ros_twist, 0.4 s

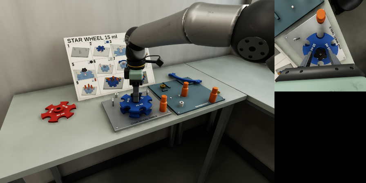R 717 -4 76, 0 0 -100, -67 74 0, 55. Base. Camera 336 399 422, 58 -63 -51, -73 -68 0

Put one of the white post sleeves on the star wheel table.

twist: {linear: {x: -0.044, y: -0.055, z: 0.084}, angular: {x: 0.00, y: 0.00, z: 0.26}}
gripper: {position: 0.036}
cmd_vel: {linear: {x: 0.000, y: 0.000}, angular: {z: 0.000}}
